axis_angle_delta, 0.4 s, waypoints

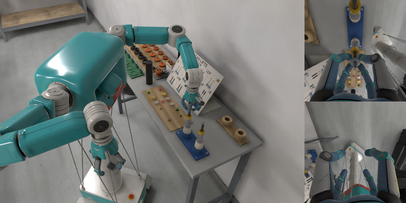R 308 -401 437, 0 0 -100, -100 8 0, 62, tips 0 -38 123, 38 0 123, 0 38 123, -38 0 123. L 485 153 227, 0 0 -100, -1 -100 0, 22, tips 0 18 123, 18 0 123, 0 -18 123, -18 0 123. Base. Camera 592 -782 1120, -24 70 -67, 95 31 -1

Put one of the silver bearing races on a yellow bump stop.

right position: 0.0 0.0 0.0; gripper: 6.2; thumb: 0.0 0.0 0.0; index: 0.0 0.0 0.0; middle: 0.0 0.1 0.0; ring: 0.0 0.0 0.0
left position: 0.0 0.0 -0.4; rotation: -0.03 -0.93 0.38 0.1; gripper: 0.8; thumb: 0.0 -0.1 0.0; index: -0.3 0.0 -0.1; middle: 0.0 0.3 -0.1; ring: 0.2 0.0 -0.1
base: 0.0 0.0 0.0
